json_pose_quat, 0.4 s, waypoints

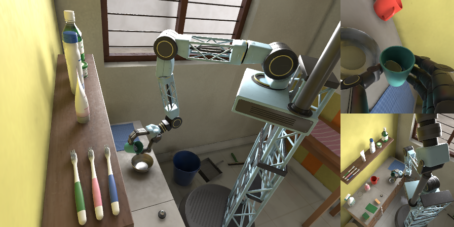R 620 246 912, 52 74 -44, 62 3 79, 62, tips 0 -45 176, 30 39 178, 0 40 178, -30 36 178. Camera 177 1021 1787, 26 -78 -57, -91 -40 13
{"arm": {"position": [0.620, 0.246, 0.912], "rotation": [0.028, 0.450, 0.718, 0.530], "gripper": 0.062, "thumb": [0.000, -0.045, 0.176], "index": [0.030, 0.039, 0.178], "middle": [0.000, 0.040, 0.178], "ring": [-0.030, 0.036, 0.178]}}

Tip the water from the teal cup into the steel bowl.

{"arm": {"position": [0.619, 0.250, 0.916], "rotation": [0.087, 0.369, 0.756, 0.534], "gripper": 0.048, "thumb": [0.000, -0.034, 0.174], "index": [0.030, 0.033, 0.177], "middle": [0.000, 0.034, 0.177], "ring": [-0.030, 0.030, 0.177]}}
